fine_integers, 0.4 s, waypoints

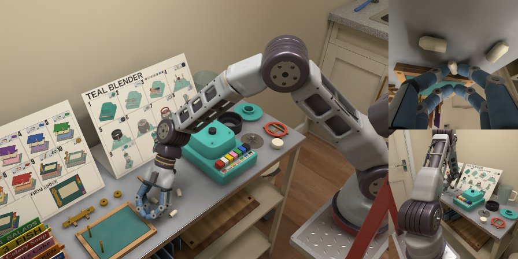R 728 485 25, -21 57 -80, -94 -35 0, 9, tips 19 -12 146, 18 13 146, -18 8 144, -18 -7 144. Base. Camera 139 881 924, 56 -54 -63, -68 -73 2
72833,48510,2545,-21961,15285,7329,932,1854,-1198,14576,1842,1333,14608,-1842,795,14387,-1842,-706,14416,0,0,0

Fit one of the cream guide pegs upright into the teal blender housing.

72861,48418,3160,-21957,15274,7324,0,1854,-870,14470,1842,805,14392,-1842,683,14445,-1842,-697,14373,36,-2,0
